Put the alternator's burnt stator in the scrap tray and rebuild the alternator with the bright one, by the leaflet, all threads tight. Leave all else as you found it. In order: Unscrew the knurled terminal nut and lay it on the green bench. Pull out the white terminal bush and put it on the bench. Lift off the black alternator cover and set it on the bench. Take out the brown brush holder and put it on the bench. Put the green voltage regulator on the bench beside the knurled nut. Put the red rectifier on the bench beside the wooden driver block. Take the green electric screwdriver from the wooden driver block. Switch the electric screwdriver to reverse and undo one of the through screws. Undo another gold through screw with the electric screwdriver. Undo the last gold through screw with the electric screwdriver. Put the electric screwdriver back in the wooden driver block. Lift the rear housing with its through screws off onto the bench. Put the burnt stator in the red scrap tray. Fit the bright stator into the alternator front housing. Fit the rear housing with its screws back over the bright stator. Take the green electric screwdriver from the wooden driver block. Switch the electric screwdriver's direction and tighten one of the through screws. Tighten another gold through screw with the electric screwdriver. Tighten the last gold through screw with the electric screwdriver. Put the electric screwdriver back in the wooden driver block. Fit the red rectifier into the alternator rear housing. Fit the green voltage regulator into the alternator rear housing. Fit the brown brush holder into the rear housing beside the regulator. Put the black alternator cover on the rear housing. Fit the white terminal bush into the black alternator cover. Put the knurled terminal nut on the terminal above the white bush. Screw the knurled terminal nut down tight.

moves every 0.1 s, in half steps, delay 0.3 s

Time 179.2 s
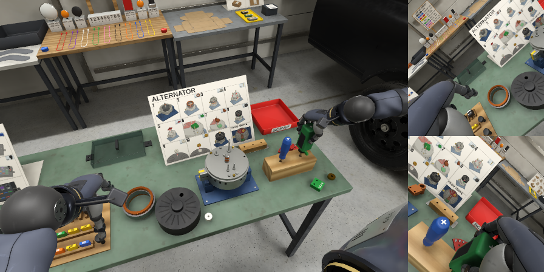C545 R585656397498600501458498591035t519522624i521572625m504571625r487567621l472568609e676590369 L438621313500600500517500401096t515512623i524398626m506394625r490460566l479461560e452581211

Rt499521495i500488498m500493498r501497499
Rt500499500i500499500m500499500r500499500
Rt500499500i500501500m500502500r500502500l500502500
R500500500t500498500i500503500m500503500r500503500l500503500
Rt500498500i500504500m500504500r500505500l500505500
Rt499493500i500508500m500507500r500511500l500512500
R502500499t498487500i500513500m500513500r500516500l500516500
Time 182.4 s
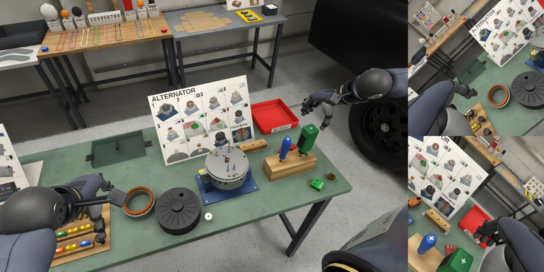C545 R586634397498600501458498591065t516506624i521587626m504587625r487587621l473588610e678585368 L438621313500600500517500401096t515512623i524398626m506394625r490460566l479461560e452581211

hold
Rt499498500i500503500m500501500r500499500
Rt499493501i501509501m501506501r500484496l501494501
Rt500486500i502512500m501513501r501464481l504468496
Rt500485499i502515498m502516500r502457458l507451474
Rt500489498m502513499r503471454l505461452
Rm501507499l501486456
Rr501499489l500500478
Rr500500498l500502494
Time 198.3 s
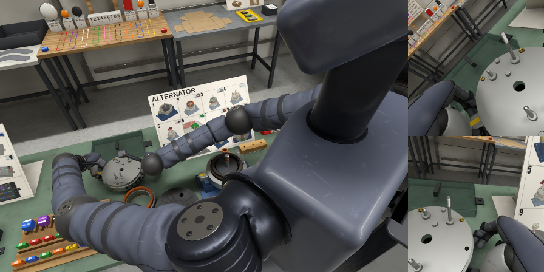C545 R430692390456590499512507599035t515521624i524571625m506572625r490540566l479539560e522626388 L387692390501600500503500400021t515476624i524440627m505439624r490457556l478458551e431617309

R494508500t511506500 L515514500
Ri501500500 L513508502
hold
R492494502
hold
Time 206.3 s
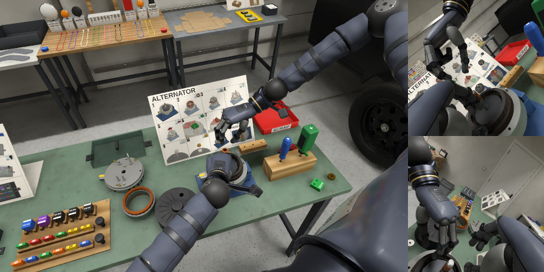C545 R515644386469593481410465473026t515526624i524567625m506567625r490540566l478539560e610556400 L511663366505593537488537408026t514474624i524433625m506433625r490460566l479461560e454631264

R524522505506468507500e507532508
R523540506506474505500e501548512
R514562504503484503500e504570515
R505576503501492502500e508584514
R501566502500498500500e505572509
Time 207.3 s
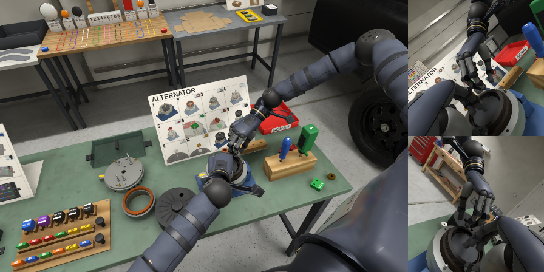C545 R523663388471593477427463442026t515526624i524567625m506567625r490540566l478539560e613579404 L511663367505593537488537408026t514474624i524433625m506433625r490460566l479461560e453631264

hold
hold
R498508501 L498508501500502500500
R498518501e502522501 L499518502
R498526501 L498526501
R501526502500502500500 L500528500
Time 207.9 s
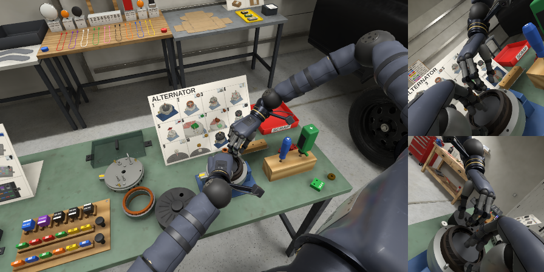C545 R523663388471593477427463443026t515526624i524567625m506567625r490540566l478539560e613579404 L511663367505593537488537408026t514474624i524433625m506433625r490460566l479461560e453631264

R500524500 L500524500
R499520498 L500518500
R499510498 L500512500
hold
hold
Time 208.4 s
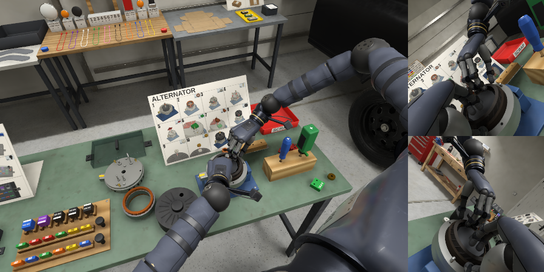C545 R523670388471593477427463443026t515526624i524567625m506567625r490540566l478539560e612585404 L510669367505593537487537408026t514474624i524433625m506433625r490460566l479461560e455633262

Lt501500500
Rt500505500i500496500m500496500 Lt501496500i500505500m500504500
R500500500m500495500 Lt500495500
Rt500505500i500495500m500495500 Li500506500m500505500
Rt500499500i500495500m500495500 Lt500499500i500506500m500505500
Rt500499500i500495500m500495500 Lt500501500i500506500m500505500
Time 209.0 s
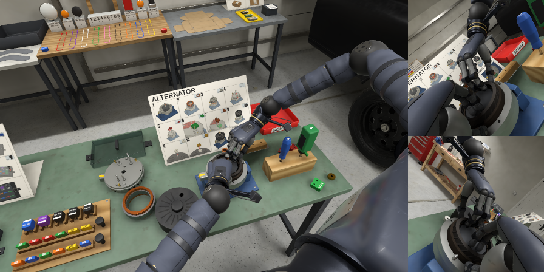C545 R523670388471593477427463443020t515529624i524564625m506564625r490540566l478539560e612585404 L510671367505593537487537408020t515471624i524436626m506436625r490460566l479461560e455634262

Ri500495500m500495500 Li500506500m500505500
Ri500495500m500494500 Li500506500m500505500
Ri500495500m500494500 Li499502499m500505500
Ri500499500m500493499 Lt500497500i499503499m500501499
Rm500492499 Lt502478493i497512495m500510495r500500498l500500498
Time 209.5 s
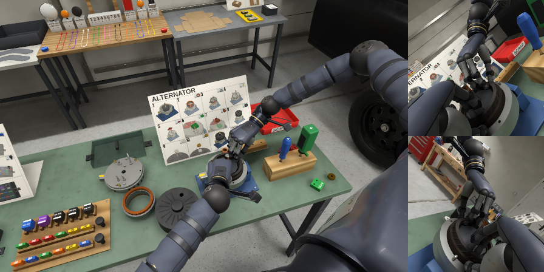C545 R522670388470593477427462443015t515528625i524557626m506559626r490540566l478539560e612585404 L510670367505593537487538408014t515472625i525443626m506441626r490460566l479461560e455633263

Rt502522493i497489496m499489494r500500499l501500499 Lt505460481i495522490m499519489r500500497
Rt505541482i495479491m498481488r500500497l501500497 Lt508451470i493528485m498525484l501500497
Rt508552469i494473486m497474482 Li493529484r500500497
Rt508546471i494474485r500500497l501500497 Lm499526483r500500497l501499497
Rt508544471i493472485m497473482r500500497l501500498 Lm498525484r500500497
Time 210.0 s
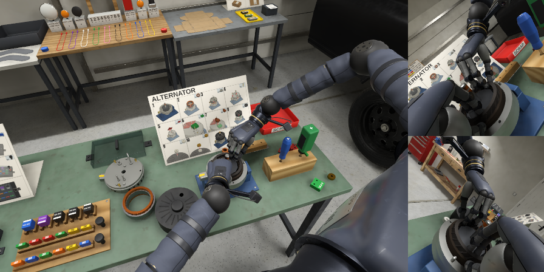C545 R522670388470593477427462443006t515534623i524555626m507556626r490540565l479539558e612585404 L510670367505593537487537408004t515463622i524444626m506443625r490460564l479461558e455633263

Rl501500498 Lr500500497l500500498
Rm497473482r500500497l500500498 Li493528485r500500497l500500498
R502504501 L500500500
R502496501t508544471r500501497l500500498 L500492500r500499498l500499498
R502482501 L499480498
R502462501 L499460498
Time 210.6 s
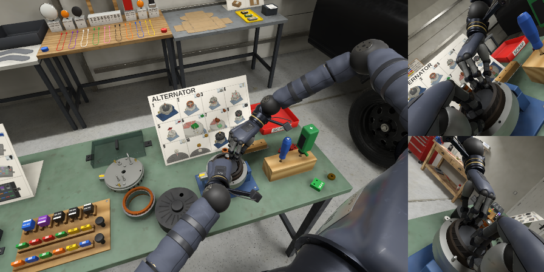C545 R522670388471593477426463443003t515537623i524554626m506555626r490540560l479539554e612585404 L510670367505593536488537408002t515463622i524446626m506444625r490460559l479460554e455633263

R501444502r499501499l500501499e525478499 L501442498504502501500t508457472i493527485r499499499l500499499
R502432499e529478498 L501430496
R502426501e524466497 L499424498
R501424502r500501499l500501499e520460496 L499422498r500499499
R501426502e524466495 L499424498
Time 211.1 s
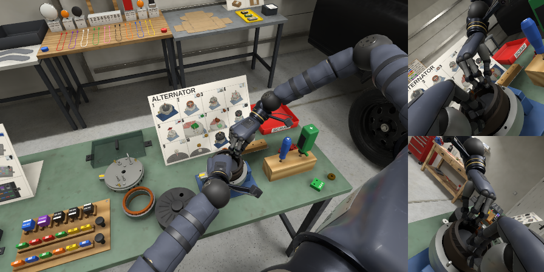C545 R523662388471593477426463443003t514537623i524554626m507555626r490541557l479540552e616580404 L510663367505593536487536408002t515463622i524446626m506444625r490459557l478459552e453630265

R501424502e521466494 L499422498
R506424507r500502499l500501499e525468493 L505422503
R528438525499498502500e537480491 L527436521502500499500
R551458546499496502500e552500491 L551456541502498499500
R565472560e554510491 L567470553
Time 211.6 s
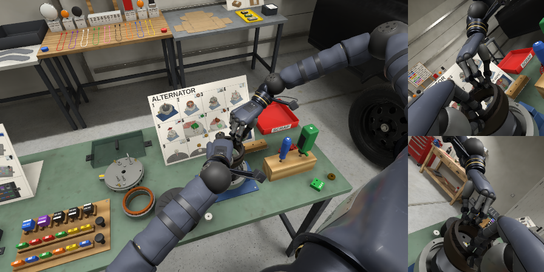C545 R523644388471593477426463443003t514537623i524554626m507555626r490542556l478541551e621570403 L510644367505593536487537408003t514463622i524446626m506444625r490458556l478458551e449622271

R569478565499496502500 L571474559504498501500
R568478564 L570476557504496501500e551504589
R565478558501496502500e539516491 L567476553e554496584
R565478558 L567476551504498499500e558494577
R567478560500496500500 L567476553504498499500e560494572
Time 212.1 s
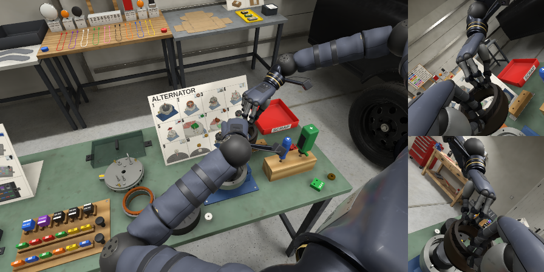C545 R537636401471593476428463442003t514537623i524554626m507555626r490543556l478542550e634571400 L525636380504593536489536407003t514463622i524446626m506444625r490458556l478458551e460623295

R568478562 L570476555504498501500e564490569
R568480562499496502500 L570478555504498501500e566486562
R565478560499494502500 L567476553504498499500e560474558
R559478554 L562476549504498499500e547456555
R545482541 L548480536e530446546
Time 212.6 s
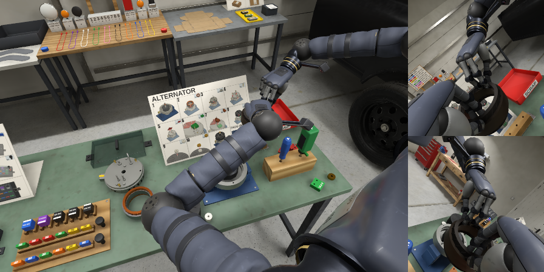C545 R555632417472593476429463440003t514537623i524554626m507555626r490543556l478542550e640573398 L544632396503593536492536407003t514463622i524446626m506444625r490458556l478458551e477620315

R531486528501498502500 L531484522e517454530
R514488513 L515486508504500499500e506476513
R505490503 Le499492502
hold
hold
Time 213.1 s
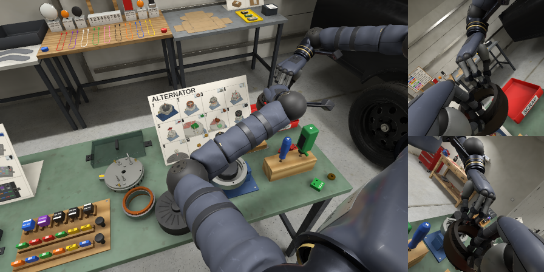C545 R567629429472593475431463438003t514537623i524554626m507555626r490543556l478542550e640573398 L557629407502593536494536407003t514463622i524446626m506444625r490458556l478458551e486610325

hold
B507500495
B518500486
R499496504 B530499477
L497496505 B541499470
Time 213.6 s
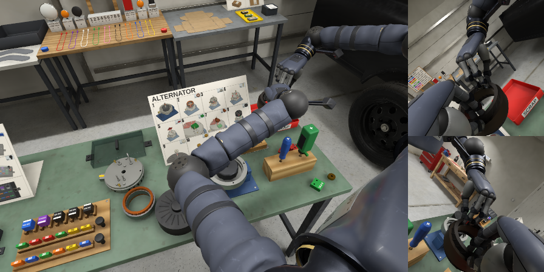C545 R567629429472593475431463438003t514537623i524554626m507555626r490543556l478542550e640573399 L557629407502593536494536407003t514463622i524446626m506444625r490458556l478458551e485610327

R499500511 B550499465
B557498459
R501494502 L499492498 B560498453
B560498453
B558498455
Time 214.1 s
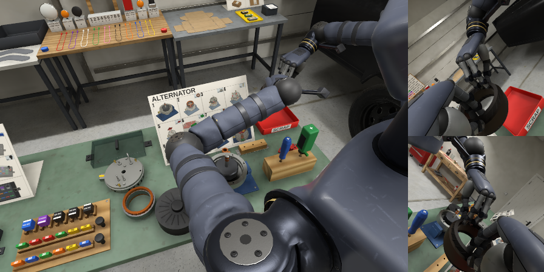C545 R573629446470593479424463446003t514537623i524554626m507555626r490543556l478542550e643573409 L560629426506593535484536408003t514463622i524446626m506444625r490458556l478458551e480610357

B554498458
B546498464
B536499472
B524499482
R499488490 L496486487 B512500491
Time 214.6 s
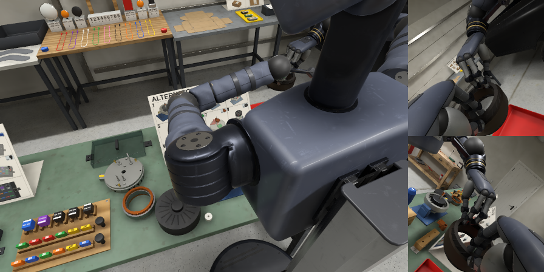C545 R586629471467593484416463460003t514537623i524554626m507555626r490543556l478542550e648573422 L570629453512593534468536412003t514463622i524446626m506444625r490458556l478458551e479610397

hold
hold
hold
R501492502
hold
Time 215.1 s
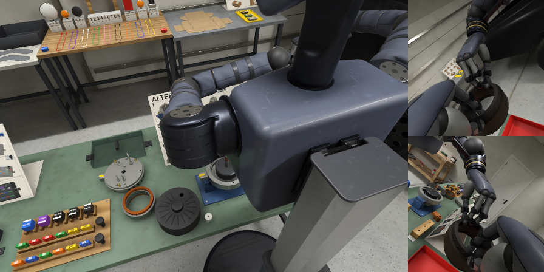C545 R590629478466593485414463464003t514537623i524554626m507555626r490543556l478542550e649573425 L573629460514593533464536414003t514463622i524446626m506444625r490458556l478458551e479610406

hold
Lt510457471r500499499l500500499
L498488492
hold
R499498496500500500500 L499498496500500500500
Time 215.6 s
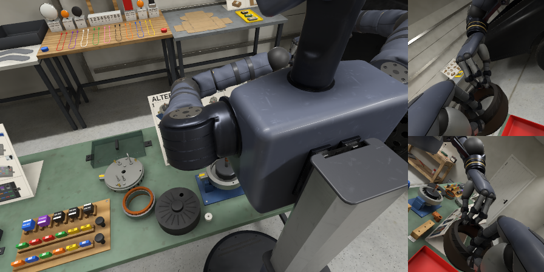C545 R590629478466593485414463464003t514537623i524554626m507555626r490543556l478542550e649573425 L573629460514593533464536414003t514463622i524446626m506444625r490458556l478458551e480610406

R498512499 L498512499e496496501
R498528501 L497526497501500498500e488492501
R496546499498498501500 L494544495e481494499
R494566500498498499500 L491562496501500496500e483514492
R492578500498500499500 L489576497499500496500e485536484
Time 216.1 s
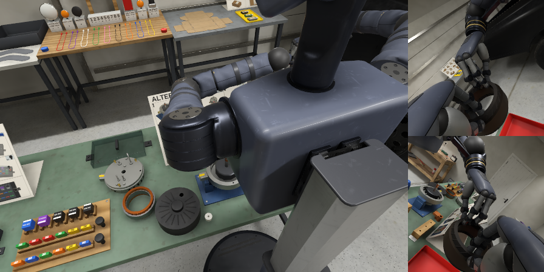C545 R590632477467593486414464464003t514536623i524554626m507555626r490543556l478542550e649575425 L573632460513594532464535413003t515463622i524446626m506444625r490457555l478458551e479609406

R494582500498500499500 L491582496499500496500e490546480
R494582500498498499500 L490582495501500496500e491548477
R494582500 L490580495501500496500e491546476
R496578501499498498500 L492578494501500496500e497546474
R496572501 L492572494501500496500e501558466
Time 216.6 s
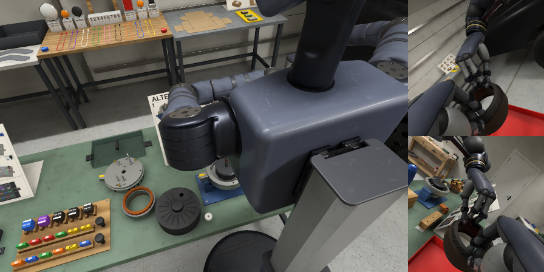C545 R589652477469594483413465465003t514537623i524554626m507555626r490543556l478542550e642584431 L572652460515594530466533412003t515463622i524446626m506444625r490457555l478458551e477617402

R498568501500500500500 L494566493e504558463
R502564501 L496562495e506544471
R502556501 L496556495e507532479
R502550501 L496550495e505526482
R502538501 L496538495e504520484
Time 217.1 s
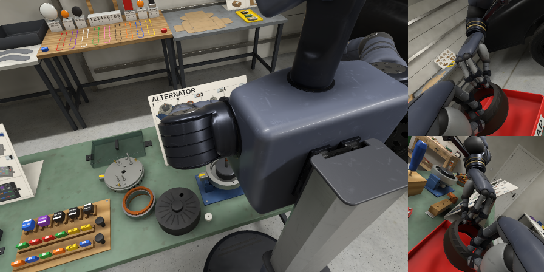C545 R587674477471594481413465464003t514537623i524554626m507555626r490543556l478542550e633597435 L570674459517594529467533412003t515463622i524446626m506444625r490457555l478458551e478630395

R502526501 L496526495e503514489
R502516501 L496516495e502510491
R504512501 L498512494e500508492
R505506503 L496506495e498508494
L496500495e495504497
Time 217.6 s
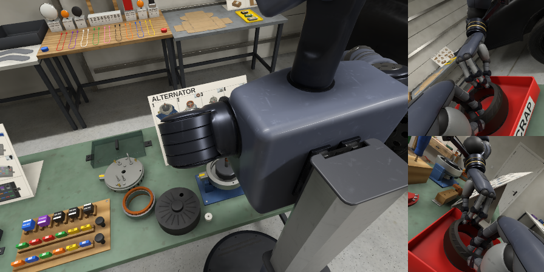C545 R587686477471594481413465464003t514537623i524554626m507555626r490543556l478542550e626606435 L570686459517594529467533412003t515463622i524446626m506444625r490457555l478458551e481635391

hold
hold
Rt506531485i496481491m498481489 L497500497t506470485i496519491m499517490
Rt501508498i499495499m499495498 Lt501492497i499505498m500504498
Rt500499500i501501500m500501500 Lt501501500i501499500m501499500
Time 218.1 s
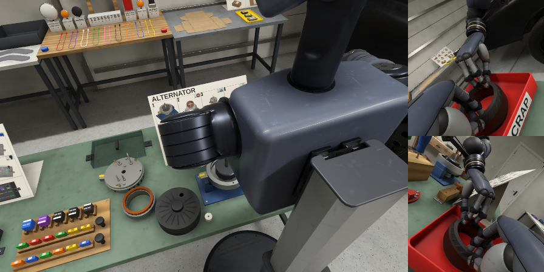C545 R587688477471594481413466464003t514537623i524554626m507556626r490543556l478542550e626607435 L570688459517594529467533412003t515463622i524445626m506444625r490457555l478458551e481635391

R502500501t500497500i501502500m500502500 Lt502503500i502498500m503498500
Rt500495500i500502499m500502499 Lt501504500i501498499m501498499
Rt500493500i500505499m500505499r500499501l500500501 Lt500506500i500495499m500496499r500501501l500500501
Rt500487501i501511498m500510498r500498504l501498504 Lt500511502i501489499m500491499r500502504l500501503
Rt501488502i501511499m499509498l501498506 Lt500511502r500503505l501503504
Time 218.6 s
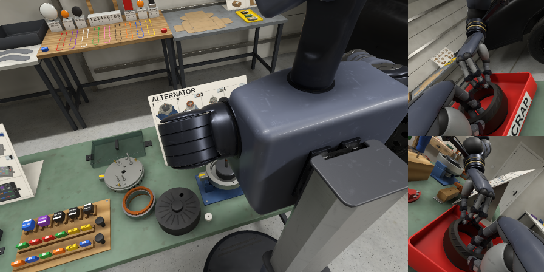C545 R588688477470594481413466464008t514536622i523558626m507560627r490543556l478542550e625607435 L570688459517594530467534412008t515465622i523442626m506440626r490457555l478458551e481636391

Rt501496502i500505500m500504499r500498506l500499503 Lt500505502i500495500m500496500r500501506l501501504
Rm500499500r500499504l501498503 Lt500500501
Rt500503500i500498500r500500504l501499503 L500500500i500501500m500501500r500500502l500500502
Rr500500503l501499503 Li500501500r500500502l500500502
Ri500499500 Lr500500502
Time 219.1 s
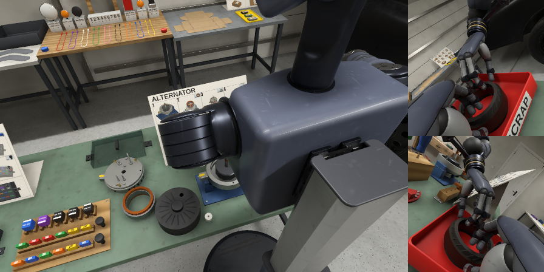C545 R588688477470594481413465464028t515525625i524568625m507568625r490540562l478540556e625607435 L570688459517594530467534412027t515475624i524432625m506432625r490459562l478460555e480636391

Rr500500502l500500501 Lr500500502l500500502
Rl500500501 Lr500500502
Rr500500501
R500494500 L500494500l501500501
R500480500 L500480500
R500460500 L500458500
R500434500 L500434500
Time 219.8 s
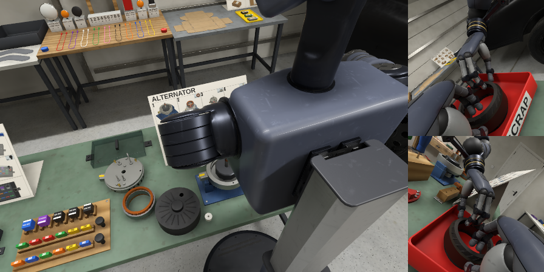C545 R588687477470594481413465464025t515527624i524567625m507567625r490541566l479539559e626607435 L570688459517594530467534412025t515474624i524433625m506433625r490460566l478460559e480636391

R500414500 L500414500e483462528
R499402498 L500402500e484454532
R499398498 L501398502e488452531
R499396498 L501396502e491452527
R500398500 L500398500e493450527
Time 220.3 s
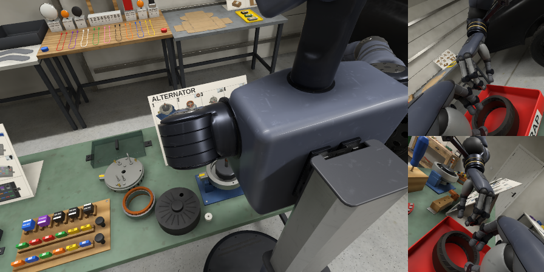C545 R588669477470594482413466464025t515527624i524567625m507567625r490540566l479539559e636592434 L570669459517594530467534412025t515474624i524433625m506433625r490460566l479460559e477628396

R500404500 L500404500e493432533
R499416498 L501418502e494430531
R498438499 L501438502e497452520
R500462500 L500462500e501474510
R500482500 L500484500
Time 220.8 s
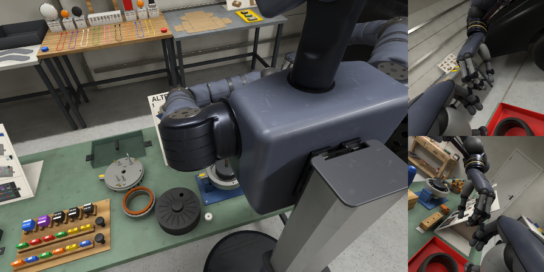C545 R588642477470594482413466464025t515527624i524567625m507567625r490540566l479539559e644578429 L570643459517594530467534412025t515474624i524433625m506433625r490460566l479460559e475612404

hold
L500500500
hold
hold
hold
B495500502
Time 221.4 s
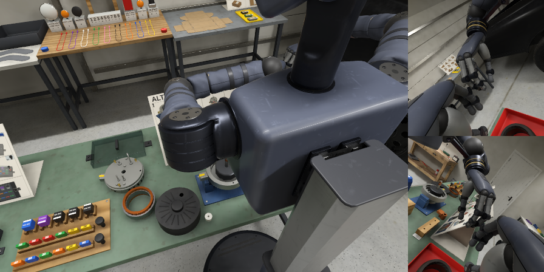C545 R588637477470594481413465464025t515527624i524567625m507567625r490540566l479539559e645576429 L570638460517594530467534412025t515474624i524433625m506433625r490460566l479460559e475609406

B483500508
B469500515
B456499521
R500492485 B447499525
B442499526
B443499525
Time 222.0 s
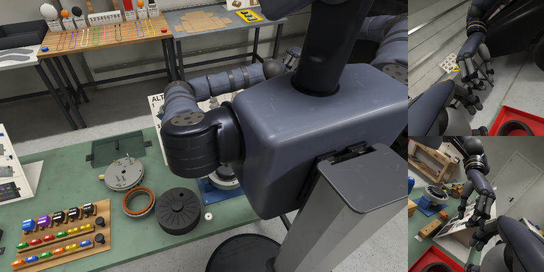C545 R586638471471594480414465462025t515527624i524567625m507567625r490540566l479539559e645576421 L570639453517594530469534411025t515474624i524433625m506433625r490460566l479460559e476609391

L499502504 B448499524
B457499520
R500504506 L500502506 B469499514
B484500506
B496500504
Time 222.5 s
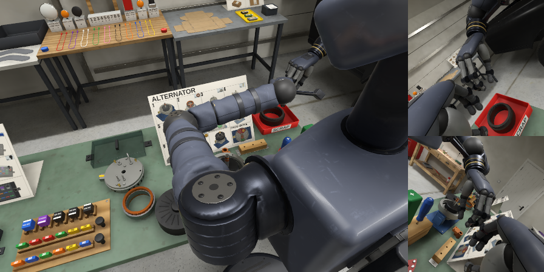C545 R583637444473594478418465454025t515527624i524567625m507567625r490540566l479539559e646576402 L568637424514594532478534409025t515474624i524433625m506433625r490460566l479460559e480609357

B502500513
B504500529
R494500502 L494502502 B505500544
B507500556
R492496494 L492498494 B508500564
